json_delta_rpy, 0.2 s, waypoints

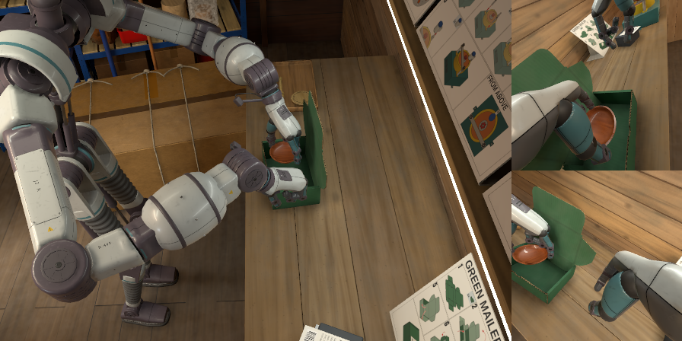R 649 -260 187, -5 16 -99, 95 33 0, 12, tips 21 35 153, 23 81 154, 8 54 93. L 637 -10 125, -1 -1 -100, -75 66 0, 59, tips 21 -4 153, 22 -112 155, 9 -55 79. Base. Camera 694 -1173 1278, -9 68 -73, 100 7 -5

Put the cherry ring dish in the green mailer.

{"right": {"position": {"x": -0.1, "y": -0.1, "z": 0.1}, "rotation": {"roll": 0.1, "pitch": 0.0, "yaw": 0.0}, "grip": 0.09, "thumb": {"thumb_x": 0.0, "thumb_y": 0.3, "thumb_z": -0.7}, "index": {"index_x": -0.2, "index_y": -0.7, "index_z": 0.2}, "middle": {"middle_x": 0.0, "middle_y": 0.1, "middle_z": 0.5}}, "left": {"position": {"x": 12.6, "y": -43.0, "z": -12.6}, "rotation": {"roll": 0.0, "pitch": -0.5, "yaw": 0.5}, "grip": 0.37, "thumb": {"thumb_x": 0.1, "thumb_y": -12.0, "thumb_z": 0.3}, "index": {"index_x": 0.7, "index_y": 11.6, "index_z": 0.8}, "middle": {"middle_x": 0.0, "middle_y": 0.0, "middle_z": -0.1}}, "base": {"forward": -0.1, "left": 0.0, "turn_left": 0.0}}
